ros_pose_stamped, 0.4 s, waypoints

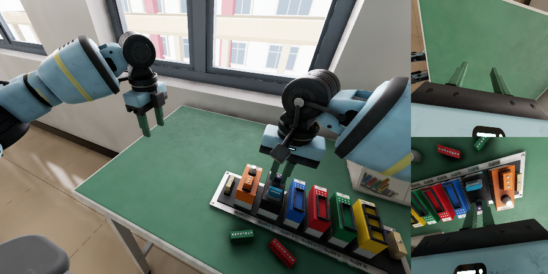R 547 -4 109, 1 1 -100, 2 100 1, 13. L 549 359 147, 1 0 -100, 100 -1 1, 53. Base. Camera 219 37 436, 73 34 -60, 42 -91 0
right_pose: {position: {x: 0.5470, y: -0.0037, z: 0.1087}, orientation: {x: 0.009, y: 1.000, z: 0.004, w: 0.003}}
right_gripper: {position: 0.0128}
left_pose: {position: {x: 0.5494, y: 0.3588, z: 0.1470}, orientation: {x: 0.710, y: 0.704, z: 0.002, w: 0.002}}
left_gripper: {position: 0.0529}
base: {forward: 0.0000, left: 0.0000, turn_left: 0.000}

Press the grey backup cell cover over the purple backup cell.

right_pose: {position: {x: 0.5471, y: -0.0036, z: 0.1078}, orientation: {x: 0.012, y: 1.000, z: 0.002, w: -0.005}}
right_gripper: {position: 0.0228}
left_pose: {position: {x: 0.5508, y: 0.3582, z: 0.1466}, orientation: {x: 0.713, y: 0.701, z: -0.001, w: 0.005}}
base: {forward: 0.0007, left: 0.0002, turn_left: 0.000}
